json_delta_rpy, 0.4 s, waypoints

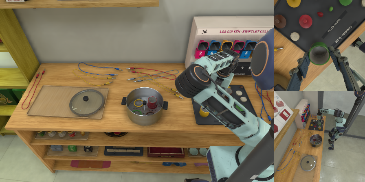R 425 59 159, 1 -1 -100, -56 -83 0, 56. Base. Camera -318 443 1006, 68 4 -73, 3 -100 -3

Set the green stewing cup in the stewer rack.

{"arm": {"position": {"x": -7.7, "y": 153.9, "z": 14.7}, "rotation": {"roll": 0.5, "pitch": 0.2, "yaw": 0.1}, "grip": 0.36}}
